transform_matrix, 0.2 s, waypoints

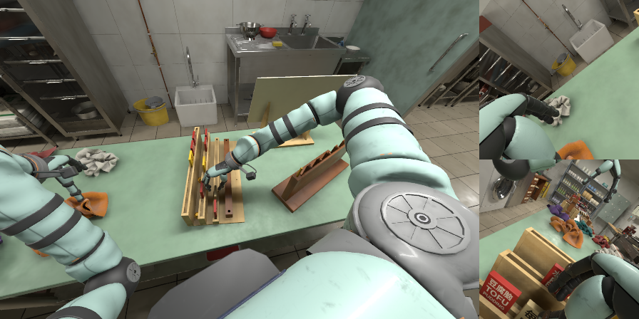R 394 -117 97, -13 23 -97, 40 90 16, 22, tips 13 22 105, 20 57 106, 5 57 105. L 484 200 238, 0 0 -100, -100 0 0, 81, tips 13 10 103, 18 -89 104, 3 -90 105. Base. Head -29 46. Camera 108 -40 604, 55 -33 -77, -48 -88 4
right matrix: -0.906 0.405 -0.125 0.394 0.371 0.901 0.226 -0.117 0.204 0.158 -0.966 0.097; gripper: 0.022; thumb: 0.013 0.022 0.105; index: 0.020 0.057 0.106; middle: 0.005 0.057 0.105
left matrix: 0.000 -1.000 -0.002 0.484 -1.000 0.000 0.002 0.200 -0.002 0.002 -1.000 0.238; gripper: 0.081; thumb: 0.013 0.010 0.103; index: 0.018 -0.089 0.104; middle: 0.003 -0.090 0.105
base: 0.000 0.000 0.000
head: -0.499 0.800

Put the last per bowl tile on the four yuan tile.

right matrix: -0.906 0.405 -0.125 0.394 0.372 0.901 0.226 -0.117 0.204 0.158 -0.966 0.081; gripper: 0.014; thumb: 0.013 0.027 0.105; index: 0.020 0.051 0.106; middle: 0.005 0.053 0.105
left matrix: 0.000 -1.000 -0.003 0.484 -1.000 0.000 0.002 0.200 -0.002 0.003 -1.000 0.238
